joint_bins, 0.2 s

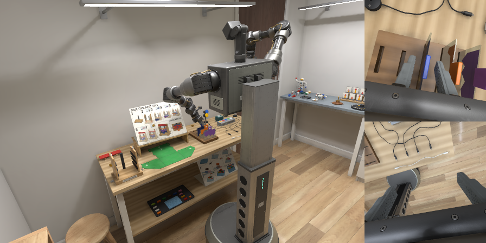R joints -20 133 23 109 -72 36 132, 427 -468 533, 0 0 -100, 0 -100 0, 110. L joints 72 11 -111 74 -32 4 -116, 534 -30 121, 2 -55 -84, -100 -4 0, 36. Torso joints 918. Base. Camera -885 875 840, 83 -41 -37, -47 -88 -8

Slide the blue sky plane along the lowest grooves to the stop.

128 128 128 128 128 128 128 255 128 128 128 128 128 128 128 0 128 128 128 128
